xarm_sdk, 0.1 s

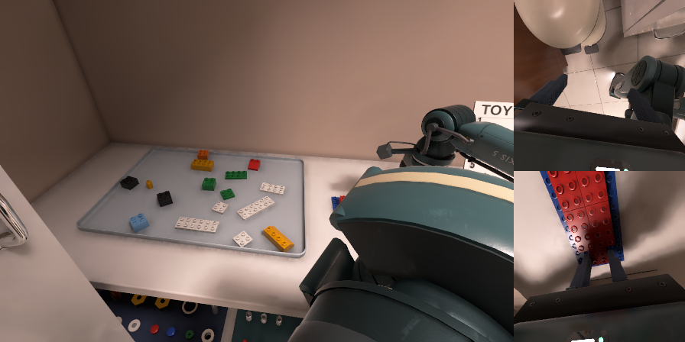R 77 -599 818, -1 -1 -100, 52 -85 0, 31. L 133 283 528, 0 13 -99, 13 -98 -13, 110. Base. Head -50 36. Camera 86 -67 1209, 52 -62 -58, -77 -64 0
right.set_servo_cartesian([77.1, -599.3, 817.8, 179.8, 0.7, 31.6])
right.set_gripper_position(236)
left.set_servo_cartesian([133.3, 282.8, 528.5, -172.5, -0.8, 7.5])
left.set_gripper_position(850)
base.move(0.0, 0.0, 0.0)
head.move(-49.9, 35.7)

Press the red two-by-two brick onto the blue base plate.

right.set_servo_cartesian([78.2, -598.3, 830.0, 179.8, 0.7, 31.9])
left.set_servo_cartesian([133.2, 282.8, 528.2, -172.5, -0.7, 7.5])
head.move(-49.9, 35.8)
